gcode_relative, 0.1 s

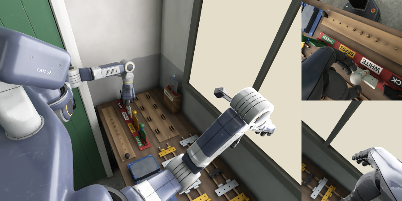R 582 -198 1259, 0 0 -100, 100 0 0, 96, tips 15 -12 123, 21 106 124, 4 106 125, -13 107 122, -28 104 102. L 468 464 994, 23 34 -91, 52 75 41, 31, tips 15 -24 124, 23 -70 126, 6 -70 125, -10 -40 66, -21 -39 59. Base. Camera 111 -338 1749, 42 63 -66, 83 -55 0

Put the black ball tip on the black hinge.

T2 G91 G1 X-6.0 Y-6.2 Z8.4 A0.0 B0.1 C2.7 S34.6
